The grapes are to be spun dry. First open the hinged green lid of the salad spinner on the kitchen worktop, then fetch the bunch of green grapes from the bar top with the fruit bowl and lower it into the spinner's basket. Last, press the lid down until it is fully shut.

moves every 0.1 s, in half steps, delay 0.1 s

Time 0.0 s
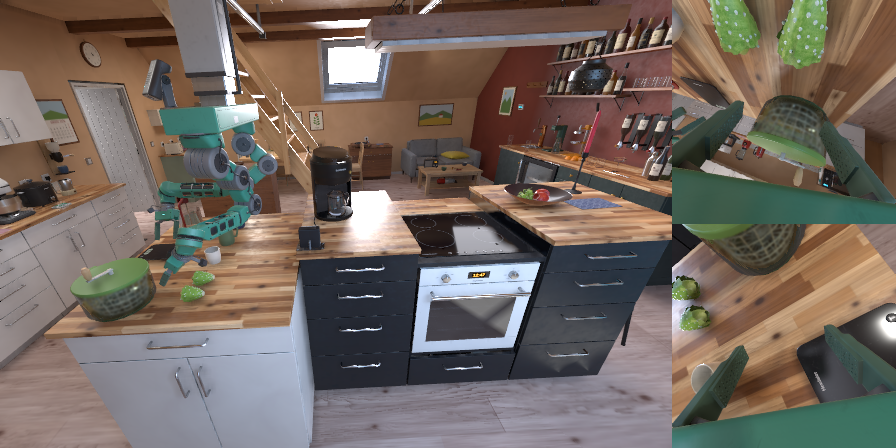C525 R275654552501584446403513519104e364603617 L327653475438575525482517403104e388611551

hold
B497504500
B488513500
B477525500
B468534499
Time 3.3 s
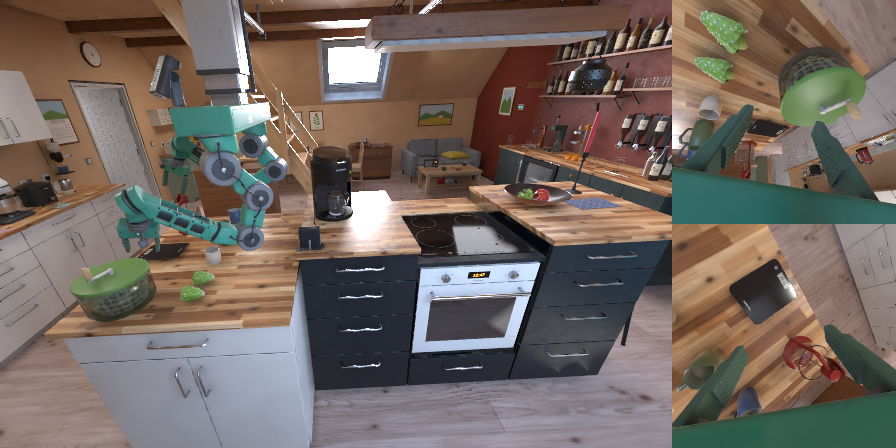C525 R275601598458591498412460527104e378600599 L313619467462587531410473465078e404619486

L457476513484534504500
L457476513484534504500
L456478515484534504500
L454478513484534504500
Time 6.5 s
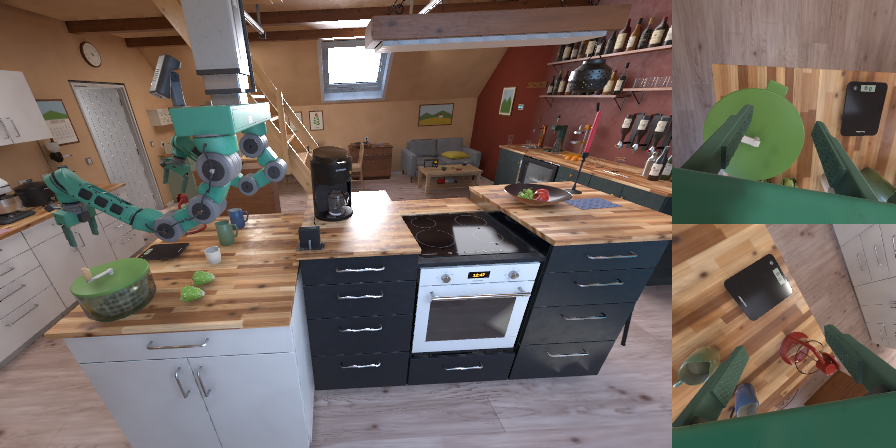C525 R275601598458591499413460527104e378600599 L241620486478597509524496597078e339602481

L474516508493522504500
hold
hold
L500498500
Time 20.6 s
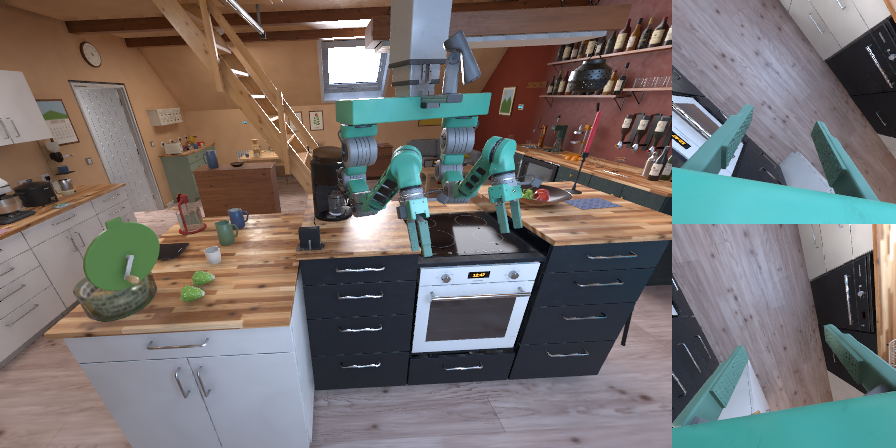C525 R565601418516591461506460409104e532600513 L642601450517591461423488438078e634602552

B485547560
B487543555
B488541552
B489537547
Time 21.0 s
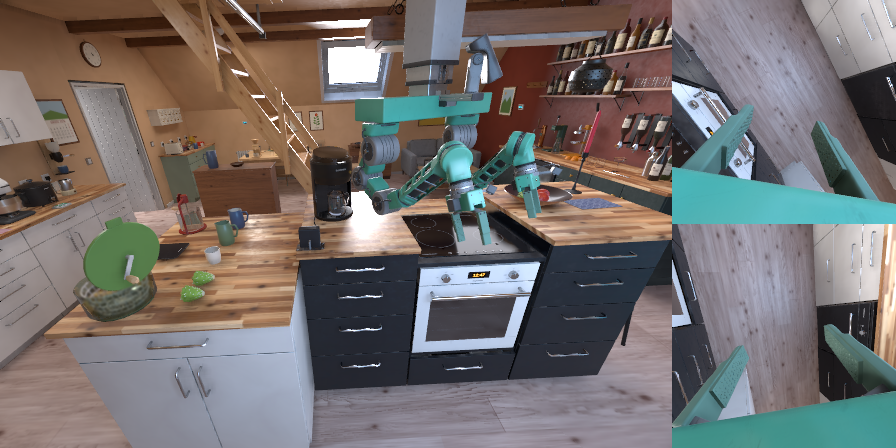C525 R603601431523591465522460411104e553600519 L673601476523591465435488425078e648602574

B490532541
B492528535
B494523529
B495519524
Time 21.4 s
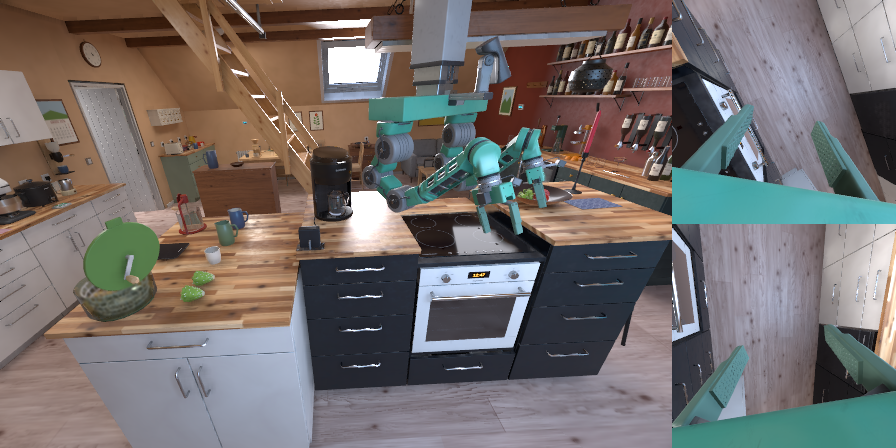C525 R630601445527591468533460414104e566600525 L693601498527591468445488418078e654602590

B496514518
B497510512
B499505506
hold
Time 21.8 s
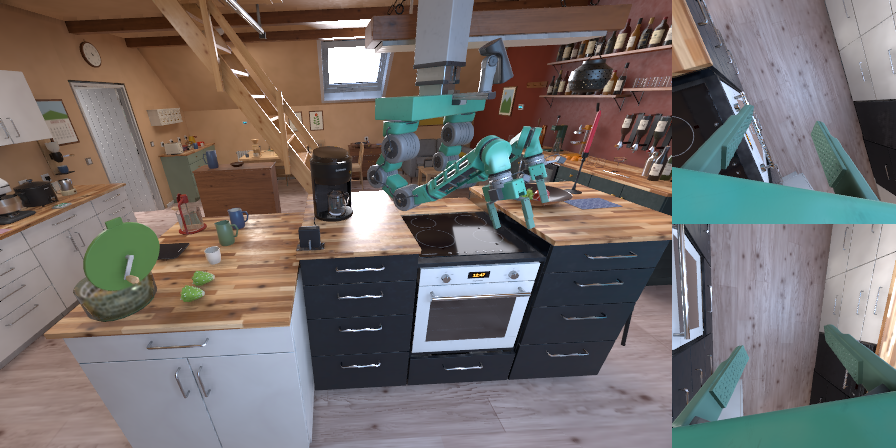C525 R637601450528591469536460416104e571600528 L698601506529591469448488416078e656602596

hold
hold
hold
L504500507500498500503
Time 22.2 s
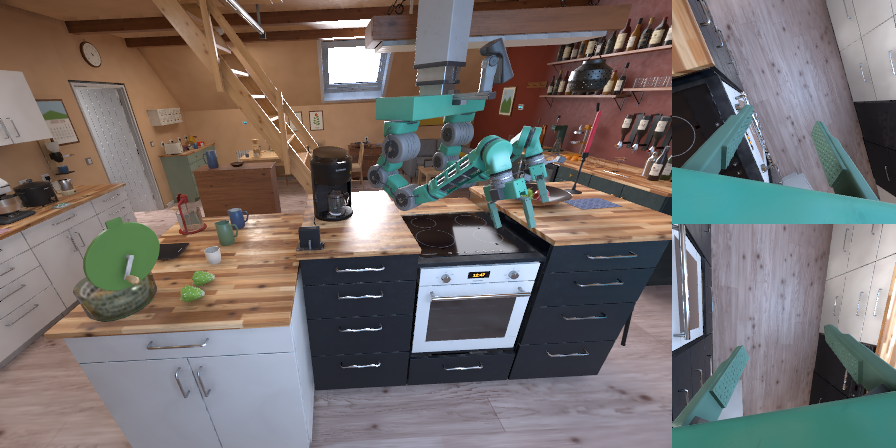C525 R637601450528591469536460416104e571600528 L698601506529591469448488416078e656602596

L525500540501494501500
L547502577501488504500
L560504600503482506500
L560504600504482507500
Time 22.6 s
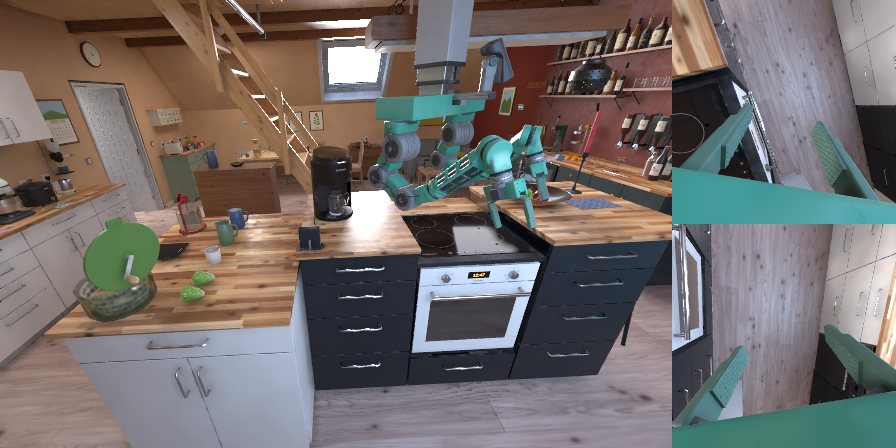C525 R637601450528591469536460416104e571600528 L707602521529592473456487411081e656602603

L560502600506482506500
L563502603506482506500e494498537
L562504602504480504500e495500530
L562504602503480506500e494498525
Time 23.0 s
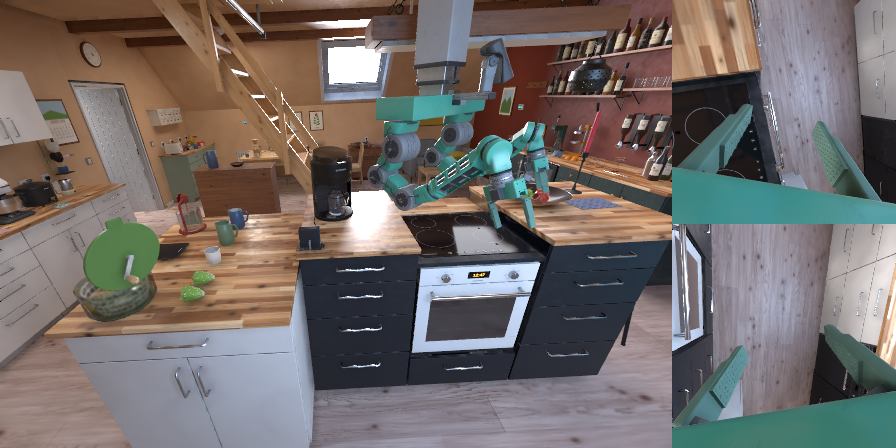C525 R637601450528591469536460416104e571600528 L718602539528593478467488406081e655602611

L559506602504480507500e495496521
L560506603504480507500e497494517
L560506600504480507500
L560506600503478506500
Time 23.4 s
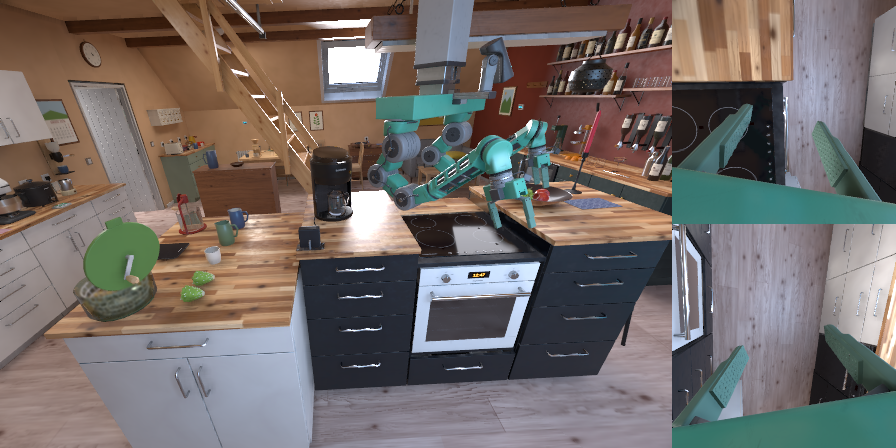C525 R637601450528591469536460416104e570600528 L732603562525595484482488402081e654600614

L560508600503478506500e511496503
L559510602504478507500e520500500
L560510600503478509500
L559508599501476507500
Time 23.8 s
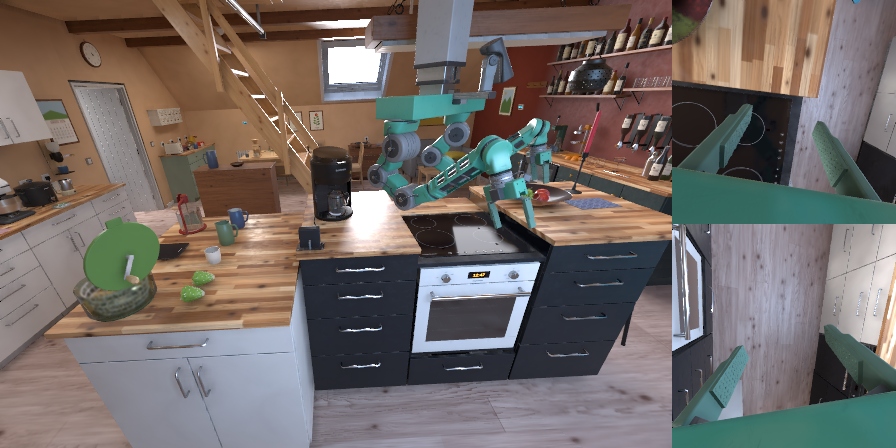C525 R637601450528591469536460416104e570600528 L742605580522597489496489401081e657599615

L559510599501476507500
L559512602503474509500
L559514599503474509500
L559514599501474507500e551492509
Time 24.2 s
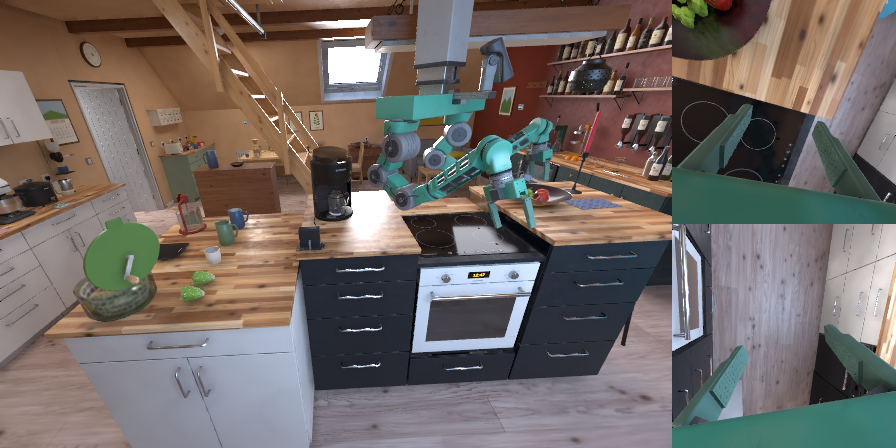C525 R637601450528591469536460416104e570600528 L754607600518598493514490402081e663595616

L559516599500472508500e558496511
L559516599500472508500e559492515
L559518596500470508500
L558522597500468511500
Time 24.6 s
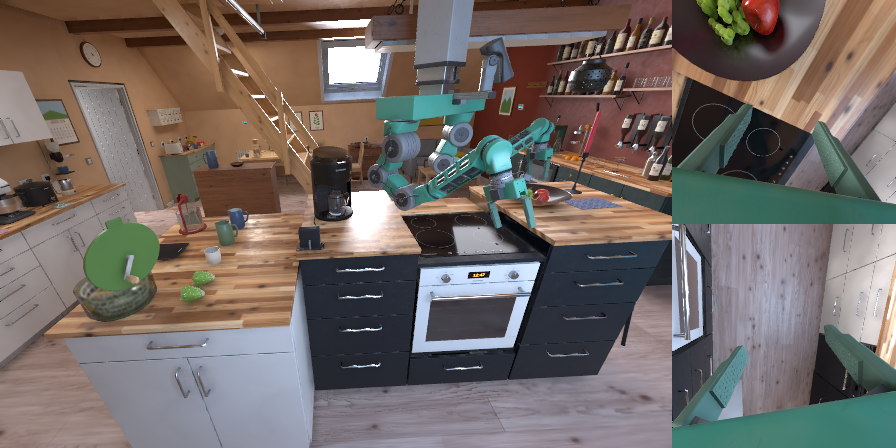C525 R637600450529591469536460416104e570600528 L766611620512599495534491406081e675593619

L558524594498468510500
L556524593498466510500
L555528589497466511500
L555530586497464511500
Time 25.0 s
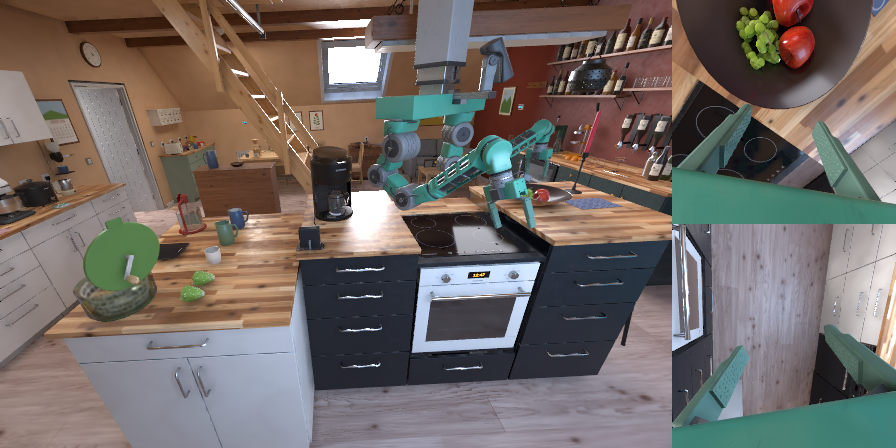C525 R637601450529591469536460416104e570600528 L778617642503600494558493418081e688589626

L552530580496464510500
L547534574496462510500
L544536569494462508500
L541536560494464508500
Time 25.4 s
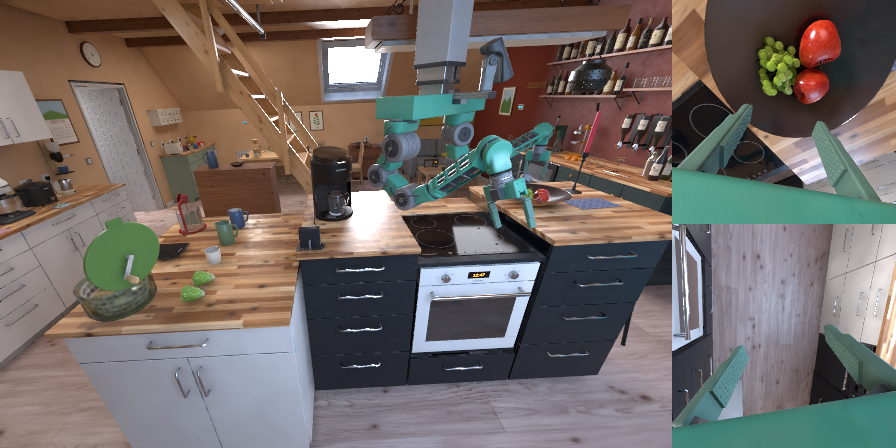C525 R637601450529591469536460416104e570600528 L786623655498600491575495434081e699583634

L537538553493464510500
L536540549493462510500
Re500502500 L533540543493462507500e538466533
L528540537493466507500e533474532
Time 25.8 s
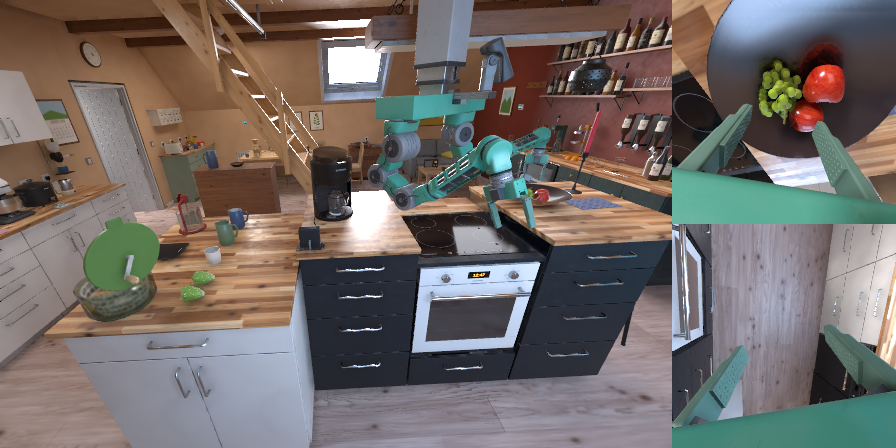C525 R637601450528591469536460416104e570600528 L792630666494599484590498456081e708577642

L518526522496478504500e521488519
L510512507
hold
hold
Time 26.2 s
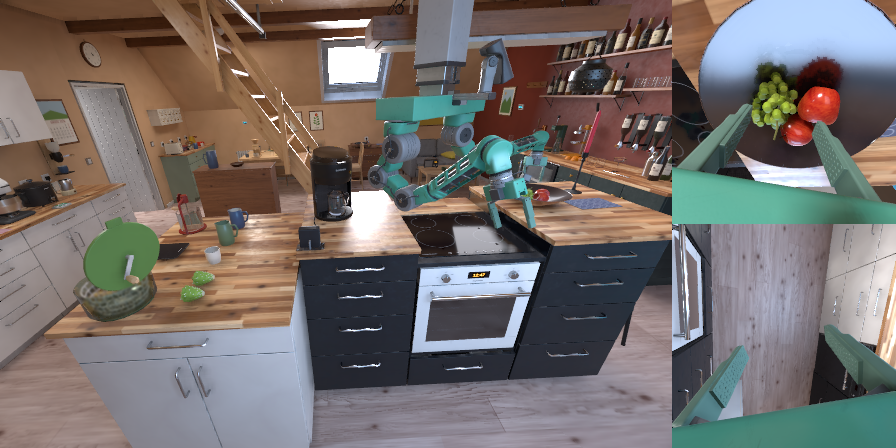C525 R637601450528591469536460416104e571601527 L795634669494598482594499465081e711575644

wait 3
L501500499
hold
L501500499
hold
hold
L489510491501512504500
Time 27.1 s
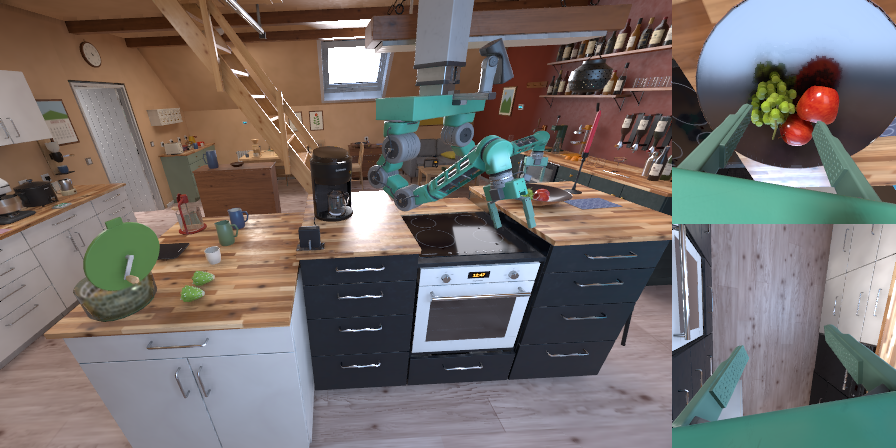C525 R637601450528591469536460416104e571601527 L795634669494598482593499464081e711575644

L479520484504524507500
L474526478505530511500
L476526481505528509500
L480536485504522507500
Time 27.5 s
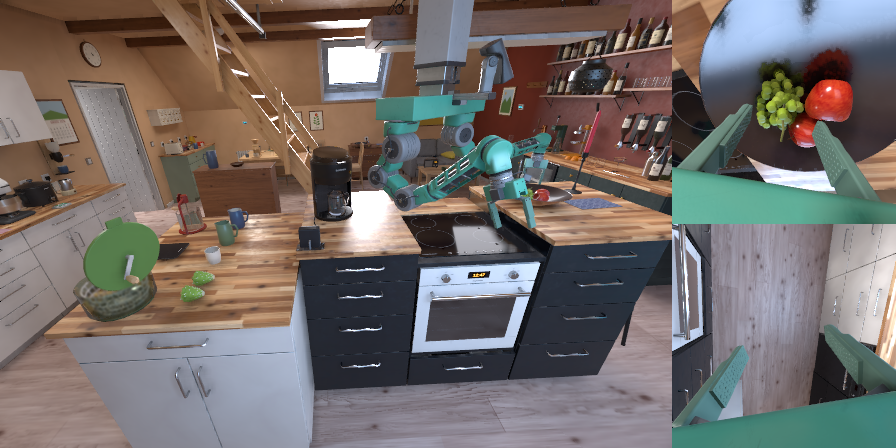C525 R637601450528591469536460416104e571601527 L791638665485598487585506448081e711578641

L482548487503514506500
L485556490
L489558491500502500500
L489554494
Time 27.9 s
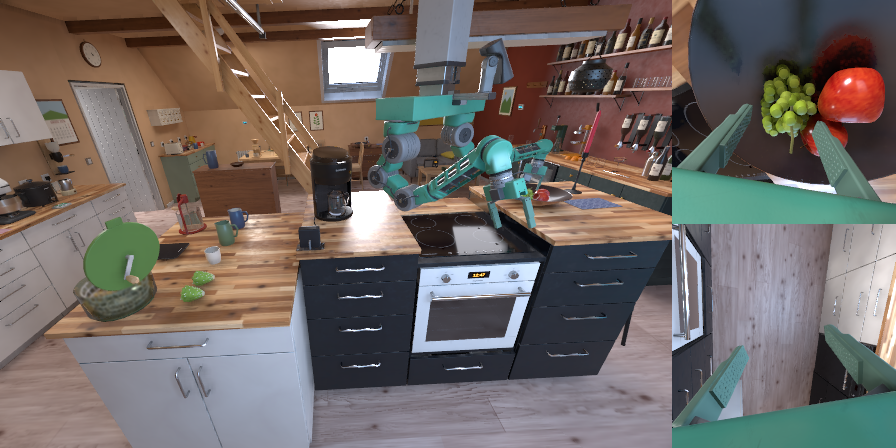C525 R637601450528591469536460416104e571601527 L788647663482598489582508443081e709584639

L493544496
L494536497
L494532497
L496520499
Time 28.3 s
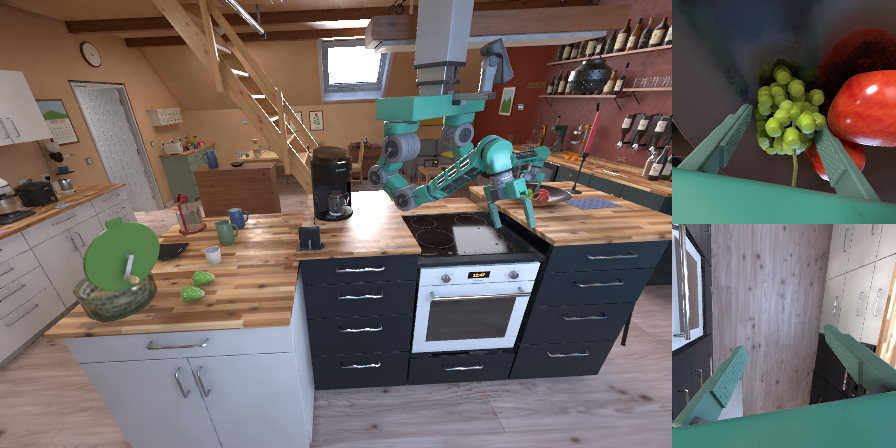C525 R637601450528591469536460416104e571601527 L786656662483598489582508443081e708588638

hold
hold
L500500500
hold
